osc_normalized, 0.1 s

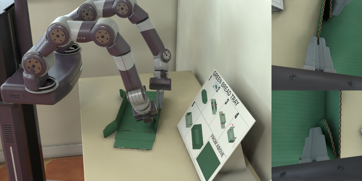R 482 -81 28, 20 51 -83, 93 16 32, 0. L 511 9 57, 0 -52 -85, -100 1 -1, 2. Base. Camera 635 -1638 980, -12 88 -46, 99 13 -1

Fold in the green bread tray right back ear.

[-0.020, -0.024, 0.004, -0.008, -0.023, 0.040, 1.00, 0.000, 0.000, 0.000, 0.000, 0.000, 0.000, 1.00, 0.000, 0.000, 0.000]
